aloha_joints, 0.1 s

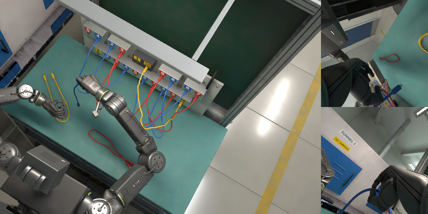R joints 76 18 -55 101 86 -39 -2, 472 148 384, 11 72 -68, 15 67 73, 0, tips 15 30 91, 16 44 92, 6 38 53, -8 36 47, -18 35 43. L joints 85 88 -100 126 -33 40 17, 407 194 166, 72 -58 -39, 67 73 15, 14, tips 14 -21 91, 14 -58 91, 5 -36 62, -9 -34 56, -18 -32 50. Torso joints 657. Base. Camera 16 -312 1710, 38 8 -92, 49 -86 13
[1.484, 1.539, -1.747, 2.202, -0.569, 0.698, 0.304, 0.17, 0.014, -0.021, 0.091, 0.014, -0.058, 0.091, 0.005, -0.036, 0.062, -0.009, -0.034, 0.056, -0.018, -0.032, 0.050, 1.329, 0.313, -0.954, 1.769, 1.509, -0.672, -0.038, 0.00, 0.015, 0.030, 0.091, 0.016, 0.044, 0.092, 0.006, 0.038, 0.053, -0.008, 0.036, 0.047, -0.018, 0.035, 0.043, 0.657, 0.000, 0.000, 0.000]

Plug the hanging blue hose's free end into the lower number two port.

[1.455, 1.405, -1.764, 2.091, -0.526, 0.643, 0.221, 0.17, 0.014, -0.021, 0.091, 0.014, -0.058, 0.092, 0.005, -0.037, 0.063, -0.009, -0.034, 0.056, -0.017, -0.032, 0.050, 1.324, 0.315, -0.956, 1.774, 1.507, -0.669, -0.038, 0.00, 0.016, 0.038, 0.087, 0.018, 0.035, 0.087, 0.006, 0.038, 0.053, -0.008, 0.036, 0.047, -0.018, 0.034, 0.043, 0.659, 0.000, 0.000, 0.000]
